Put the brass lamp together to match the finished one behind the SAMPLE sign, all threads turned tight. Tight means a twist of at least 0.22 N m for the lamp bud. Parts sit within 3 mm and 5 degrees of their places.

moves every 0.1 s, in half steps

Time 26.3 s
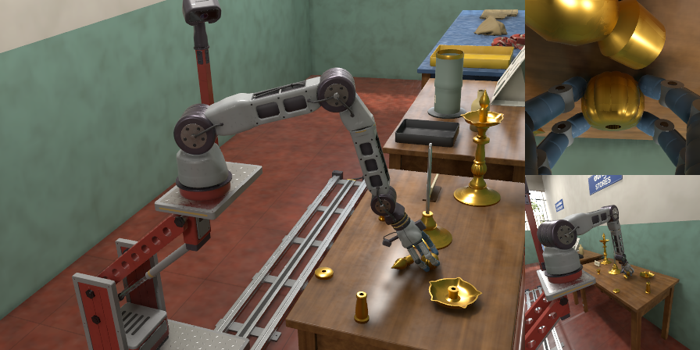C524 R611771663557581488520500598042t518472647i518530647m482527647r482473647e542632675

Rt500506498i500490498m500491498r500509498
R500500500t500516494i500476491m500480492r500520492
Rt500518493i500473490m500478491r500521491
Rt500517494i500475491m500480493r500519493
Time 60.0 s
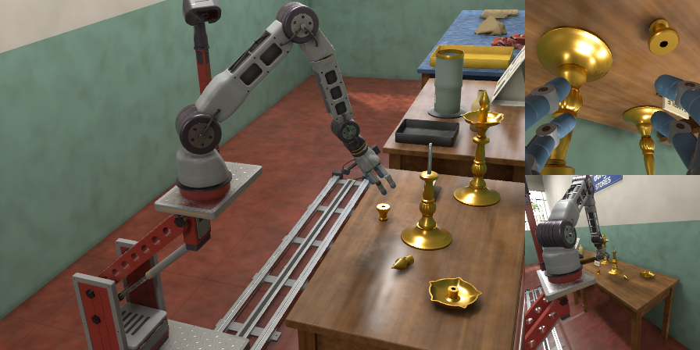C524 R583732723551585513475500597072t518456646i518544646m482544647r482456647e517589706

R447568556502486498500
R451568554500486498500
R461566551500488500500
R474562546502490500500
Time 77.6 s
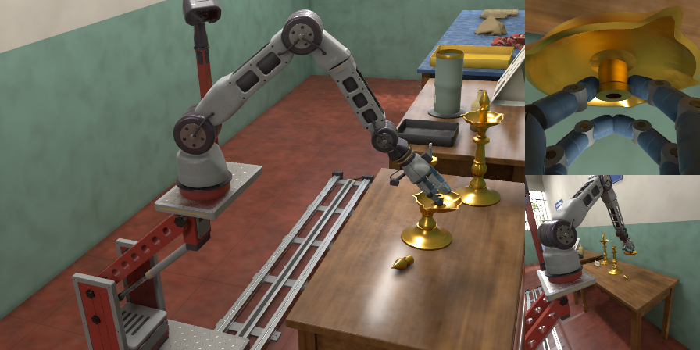C524 R617710662567573490514500599020t518483647i518519647m482505641r482495641e520590675

R496424570502488500500
R496426568500488500500
R496434564500490502500
R495448552500492502500
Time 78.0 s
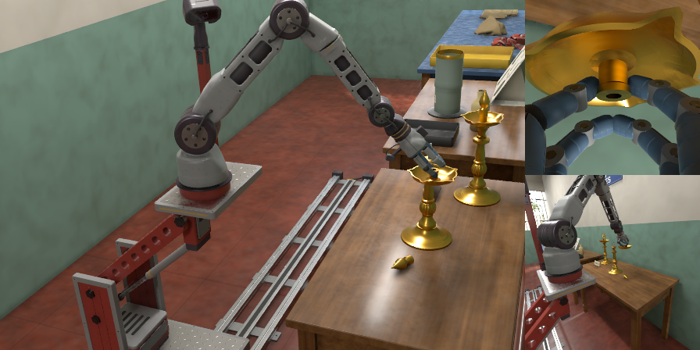C524 R616697674568573495507500600020t518483647i518519647m482505641r482495641e511580682

R497464538500492500500
R498482520
hold
Rt500526487i499461478
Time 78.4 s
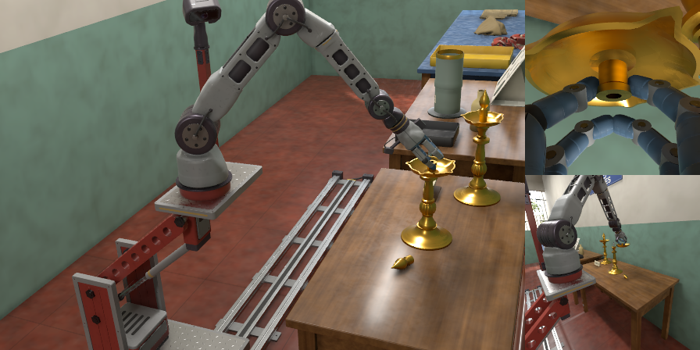C524 R616693679568573498503500600020t518483647i518519647m482505641r482495641e509578684

Ri499461478
R498492502i499461478
R498474502500500502500i499461478
R500452504i498461478
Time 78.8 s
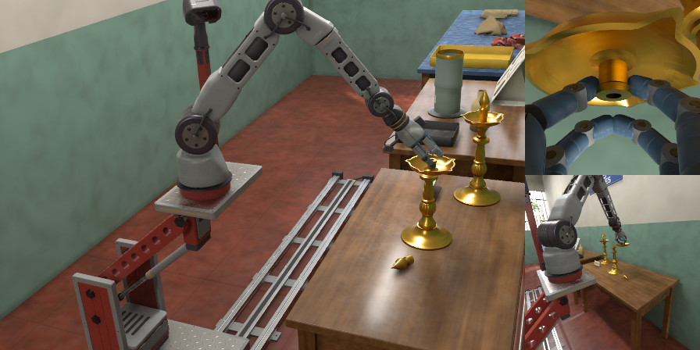C524 R616690680567574498503500600020t519483647i518519647m482505641r482495641e508577684

R504434518500498500500i498461478
R509428537500494500500i498461478
R511436557500490500500i498461478
R516450570500488500500i498461478
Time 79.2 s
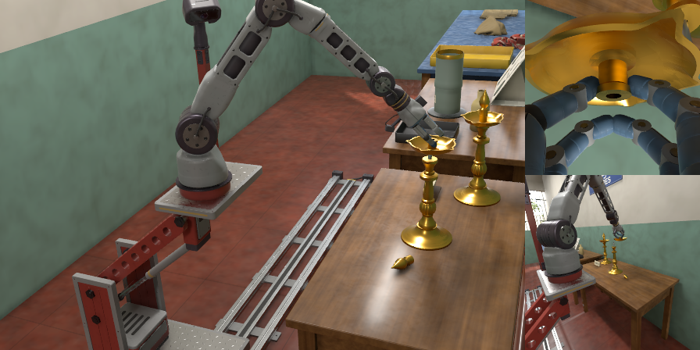C524 R618677689568574501498500600020t519483647i518519647m482505641r482495641e502572687

R517468578502488500500i498461478
R517480580502488500500i498461478
R514496571500488500500i498461478
R511504557500492500500i498461478
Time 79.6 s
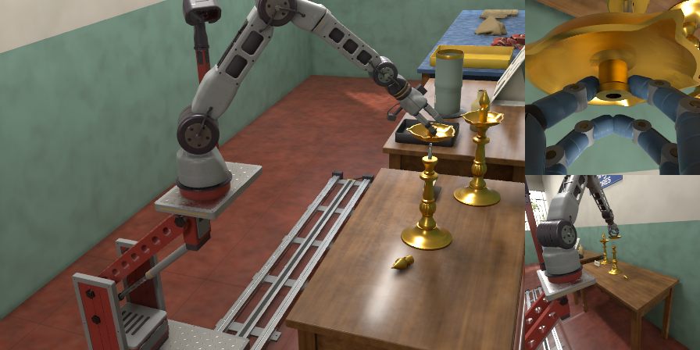C524 R622674705567574507490500599020t519483647i518519647m482505641r482495641e502573693

R507514533500496500500t500526487i498461478
R503516516500496500500i498461478
R499516506i498461478
R498516504i498461478
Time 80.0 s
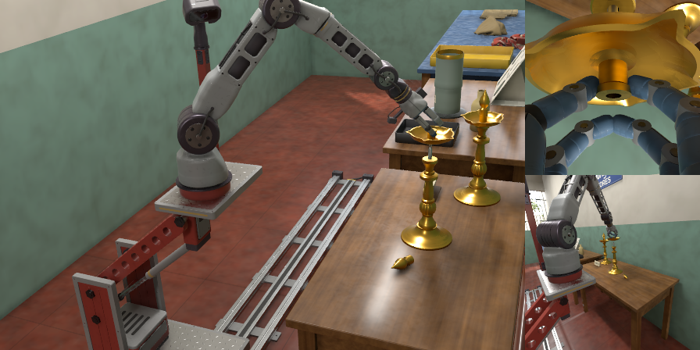C524 R622678708567574508488500599020t519483647i518519647m482505641r482495641e505575695

R498522500i498461478
R500528500i498461478
R500536500i498461478
R498542500i498461478
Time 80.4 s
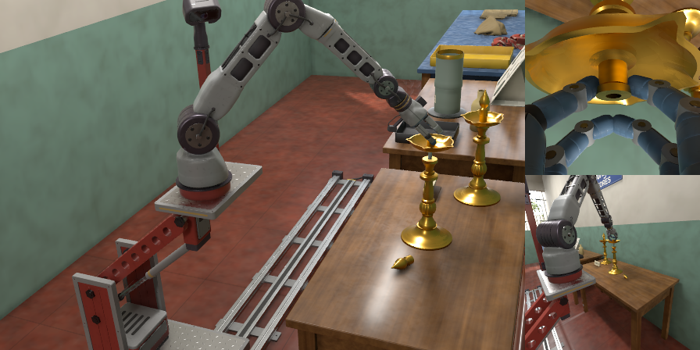C524 R623686708567574508488500599020t519483647i518519647m482505641r482495641e508578695

R498542498i498461478
R498538500i498461478
R498524500i498461479
Ri498461478
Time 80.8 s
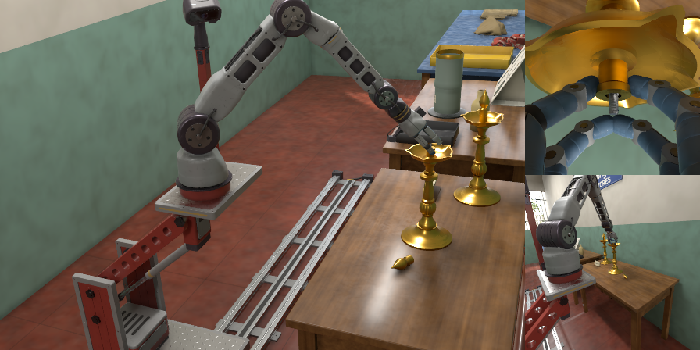C524 R622693708567574508488500599020t519483647i518519647m482505641r482495641e512582696

Ri498461478
Ri498461478
R502498500t500520491i499469485m500484491r500516491
Rt500507497i499489496m500494497r500506497
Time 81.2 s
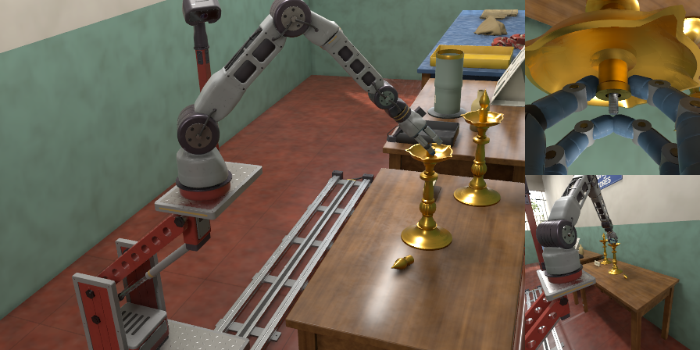C524 R622693708567574508488500599020t519483647i518519647m482505641r482495641e512582696

Rt500499500i500500501m500500501r500500501
Ri500501500m500501500r500499500
R500498498
Rt500500499i500500499m500500499r500500499
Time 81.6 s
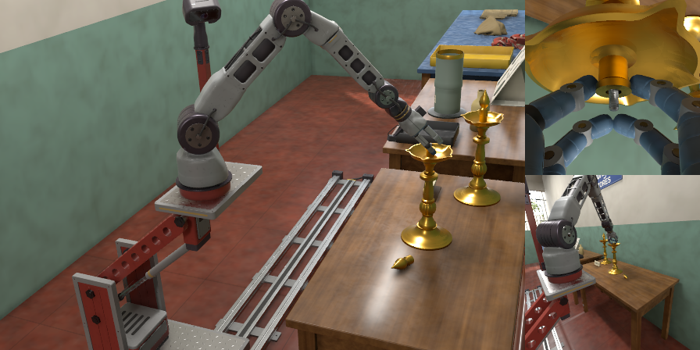C524 R623693708567573508488500599025t519481647i518522647m482507642r482493642e512582696

Rt500498500i500502500m500502500r500498500
R498500500t499493500i500506499m500510502r500490502
R492498499t499491500i500509499m500516503r500484503
R476486498500500500500t499490499i500510499m500519503r500481503
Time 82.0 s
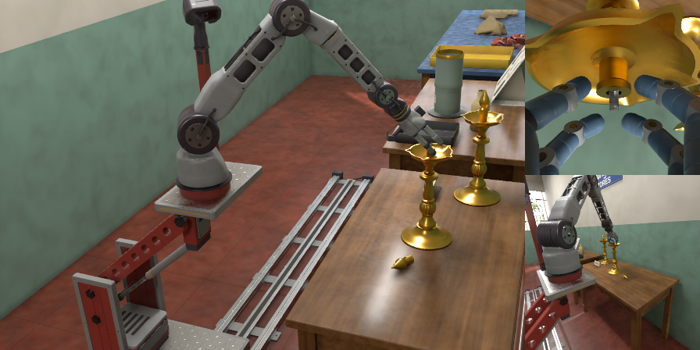C524 R622693708567574508488500599036t519475647i518527647m482516644r482485644e512581695

R460470494t500490500i500510500m500518503r500482503
R444456493i500506500m500513502r500487502
R433454490i500502500
R431468484495498506500t500499500
